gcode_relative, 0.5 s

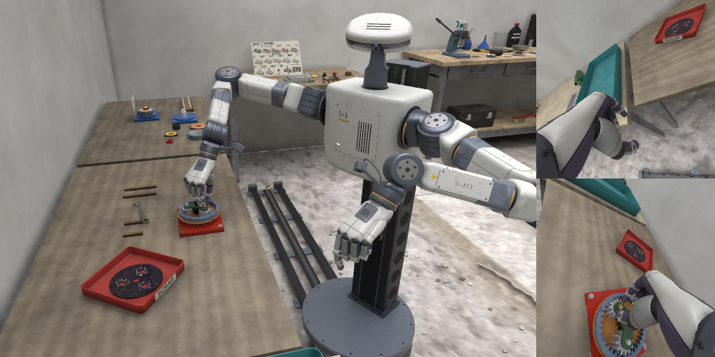R 510 -278 86, 0 0 -100, 93 36 0, 7, tips 15 31 125, 15 63 126, 6 43 74, -10 40 66, -21 39 60. L 495 276 163, 0 0 -100, -99 17 0, 32, tips 15 -14 124, 15 -79 126, 6 -43 74, -9 -40 66, -21 -39 60. Base. Camera 1109 682 705, -61 -67 -44, -74 67 -1

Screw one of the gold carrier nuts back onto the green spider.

T1 G91 G1 X0.4 Y-0.2 Z-0.2 A-0.1 B-0.1 C1.9 S5.3
T1 M100 (thumb) 0.0 3.4 0.0
T1 M100 (index) 0.1 -3.0 -0.1
T2 G91 G1 X0.0 Y0.0 Z0.0 A0.0 B0.0 C0.0 S32.1
